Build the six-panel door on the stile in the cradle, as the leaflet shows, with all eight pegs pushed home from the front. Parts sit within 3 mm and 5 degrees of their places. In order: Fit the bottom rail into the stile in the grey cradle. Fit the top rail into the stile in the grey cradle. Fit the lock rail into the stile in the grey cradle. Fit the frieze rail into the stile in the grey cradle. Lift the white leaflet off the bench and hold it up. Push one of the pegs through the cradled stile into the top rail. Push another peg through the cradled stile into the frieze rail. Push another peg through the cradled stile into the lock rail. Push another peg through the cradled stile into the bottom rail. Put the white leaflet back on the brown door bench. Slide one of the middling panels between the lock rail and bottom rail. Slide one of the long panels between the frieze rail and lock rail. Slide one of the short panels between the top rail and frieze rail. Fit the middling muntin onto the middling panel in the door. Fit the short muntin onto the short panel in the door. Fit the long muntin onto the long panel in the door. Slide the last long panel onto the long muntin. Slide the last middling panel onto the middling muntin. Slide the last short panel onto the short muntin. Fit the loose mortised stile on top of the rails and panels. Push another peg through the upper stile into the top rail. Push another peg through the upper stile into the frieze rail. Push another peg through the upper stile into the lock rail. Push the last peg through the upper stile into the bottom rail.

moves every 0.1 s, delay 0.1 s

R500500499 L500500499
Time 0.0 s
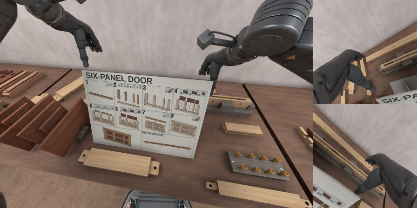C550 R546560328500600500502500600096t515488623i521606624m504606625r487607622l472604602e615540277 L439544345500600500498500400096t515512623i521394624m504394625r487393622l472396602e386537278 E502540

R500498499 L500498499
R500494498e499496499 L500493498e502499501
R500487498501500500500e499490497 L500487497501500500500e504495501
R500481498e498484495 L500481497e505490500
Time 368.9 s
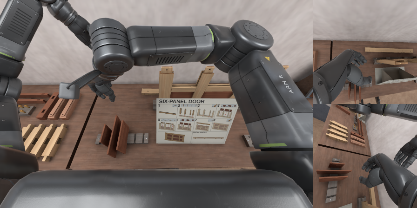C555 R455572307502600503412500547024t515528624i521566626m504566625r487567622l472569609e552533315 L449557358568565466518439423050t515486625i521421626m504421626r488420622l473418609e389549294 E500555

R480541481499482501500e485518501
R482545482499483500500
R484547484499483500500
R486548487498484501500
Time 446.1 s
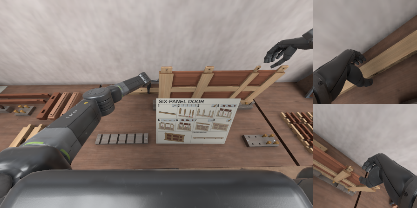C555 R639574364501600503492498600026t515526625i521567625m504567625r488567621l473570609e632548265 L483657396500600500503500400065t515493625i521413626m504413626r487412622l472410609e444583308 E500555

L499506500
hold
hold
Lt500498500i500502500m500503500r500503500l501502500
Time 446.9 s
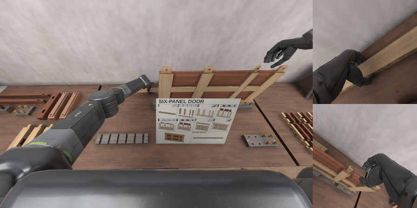C555 R639574364501600503492498600026t515526625i521567625m504567625r488567621l473570609e632548265 L482661396500600500503500400057t515489625i521417626m504418626r487417622l473415609e447584307 E500555

Lt500496500i500505500m500505500r500505500l500504500
Lt500496500i500505500m500506500r500505500l500504500
Lt500496500i500505500m500506500r500505500l500504500
Lt500501500i500506500m500500499r501500500l500504500
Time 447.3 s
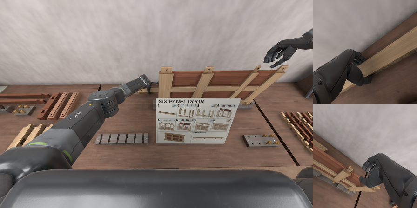C555 R639574364501600503492498600026t515526625i521567625m504567625r488567621l473570609e632548265 L482661396500600501503501400048t515485625i521422626m504423626r487422622l473420609e447584307 E500555

Lt500499500i500501500m500501500r501500500l500505500
Lt501482497i500507498m500505498r500502500l500505500
Lt502466491i500515496m501510497r500504499
Lt504457485i499521494m501513496r500506499
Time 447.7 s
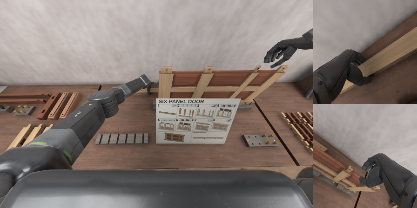C555 R639574364501600503492498600026t515526625i521567625m504567625r488567621l473570609e632548265 L482661396500600500503500400045t515484624i521425625m504425625r488424622l473426609e447584307 E500555

L499500499i499521495r500506499l500502500
Lt503459486i499523494m500514496l500503500
hold
hold
R494495500t500497500i500502500m500502500r500503500l500503500 L499497499
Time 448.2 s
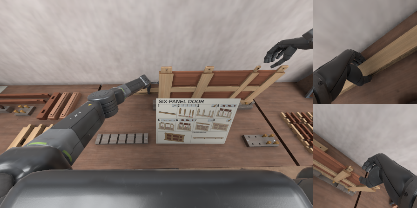C555 R639574364501600503492498600026t515526625i521567625m504567625r488567621l473570609e632548265 L482661396500600501503501400042t516482624i520425625m504425625r487425622l472426609e446584307 E500555

R489491501t500492500i500508500m500508500r500508500l500508500 L499493499
R485488501501500501500t500489500i500511500m500511500r500511500l500511500 L499490500
R485487501i500508500 L499488500
R485487501501499501500 L500486499
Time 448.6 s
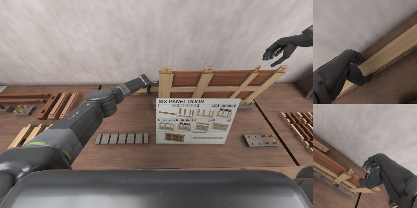C555 R636571364501600503492497600040t515520625i521575625m504575625r488575621l473577610e632548265 L482659396500600500503500400042t517482624i520425625m503425625r487425622l472427609e445584307 E500555

R485486502 L499483499t501460486i500524494r501506499l501503500
R484485503501499501500 L500481500
R482483503501499501500 L499479500e489489505
R481482504501499501500 L499476499e488486506
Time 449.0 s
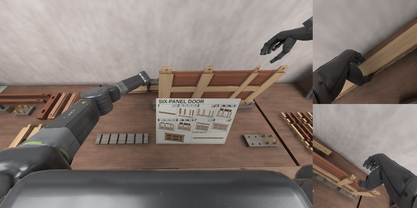C555 R630565366499600504491496600048t515515625i521578625m504579625r488579621l473581609e631547268 L482653396500600500503500400042t517482624i520425625m503425625r487426622l473428609e441581308 E500555

R480481504501499501500 L500472499t499460485
R478479505501499501500 L501469499
R477478505501499501500 L502467498
R476475506501499501500 L502464499
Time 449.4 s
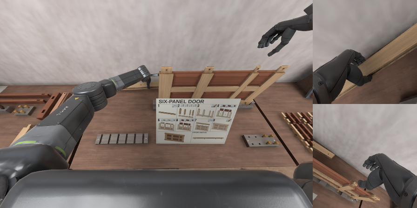C555 R622558368498600505490495599048t515515625i521578625m504579625r488579621l473581609e629545272 L483643396500600500503500400042t518482624i520424625m503425625r488426622l473428609e436576310 E500555

R474474506501499502500 L503462498
R472471507502499502500 L505459498
R471470507501499502500 L506457498501500500500t498460486m501514496r501506499l500502500e495478505
R469468507501499502500 L509455497505500499500e492478504
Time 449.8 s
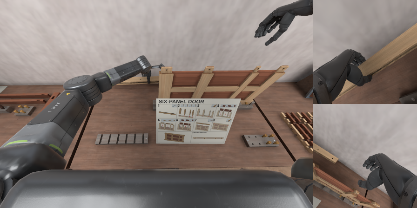C555 R612547371495600507489493599048t515515625i521578625m504579625r488579621l473581609e625541278 L484628396500600501503501400042t517482624i520424625m503425625r488426622l473428609e433570312 E500555

R467467507501500502500 L510453496508501499500e490481503
R465466506 L511453494511502499500e486483500
R463464505500501501500 L512451493514502499500e488482501
R462463505500502502500 L515450492516502499500e490484500
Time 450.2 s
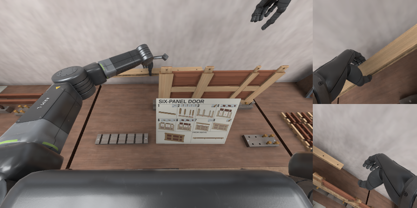C555 R601536374493599508488492599048t515515625i521578625m504579625r488579621l473581609e618534285 L488612395500600508502508400042t517482624i520425625m504425625r488425622l473427609e429562313 E500555

R461463505500503502500 L517451491518502499500e493486500
R460463503500504501500 L518453490519502499500e495488500
R459462501499505500500 L517457490519503499500e496490500
R457463499498506500500 L518460490519503499500e501493501
